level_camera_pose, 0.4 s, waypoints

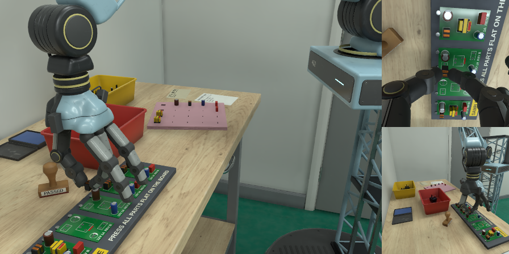R -200 353 588, 3 100 -1, 94 -3 -33, 7, tips 0 -17 176, 30 100 174, 0 13 178, -30 101 173. Camera 431, 0 39 92, 100 0 0
R450588397503600499594497467007t500500500i500500500m500500500r500500500

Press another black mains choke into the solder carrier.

R449589395502600499595497468000t500505498m500492497
